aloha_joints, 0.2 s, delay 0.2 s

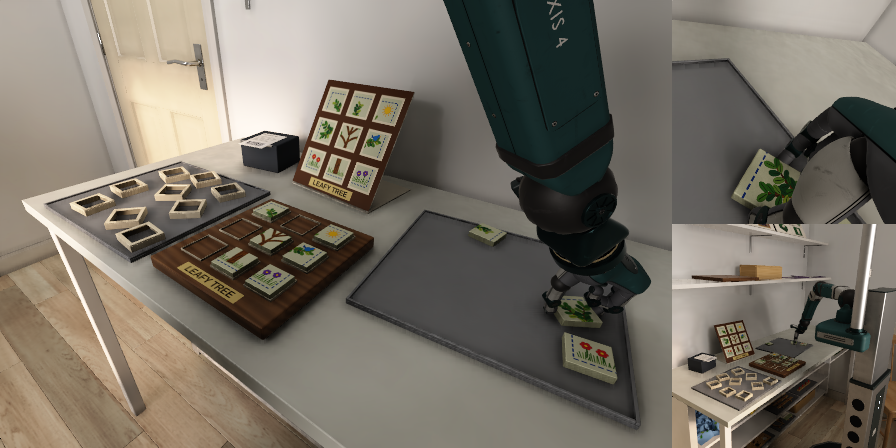R joints 34 80 66 -5 25, 659 -368 21, 21 16 -96, 60 -80 0, 30, tips 15 15 124, 15 76 126, 7 43 67. Torso joints 782. Camera 172 -353 351, 66 57 -50, 66 -75 2
[0.591, 1.391, 1.145, -0.083, 0.430, 0.31, 0.015, 0.015, 0.124, 0.015, 0.076, 0.126, 0.007, 0.043, 0.067, 0.782]

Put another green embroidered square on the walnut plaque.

[0.581, 1.307, 1.247, -0.101, 0.428, 0.16, 0.016, 0.019, 0.123, 0.016, 0.071, 0.124, 0.007, 0.043, 0.068, 0.782]
